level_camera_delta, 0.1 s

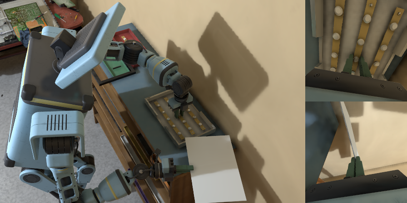R 187 1294 804, 100 -3 6, -3 -100 0, 2. L 159 1346 1147, 0 100 0, 87 0 49, 19. Camera 1364, 2 74 68, 100 -2 0

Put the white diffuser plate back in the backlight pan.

R500499500500500499498 L500500500500500500512
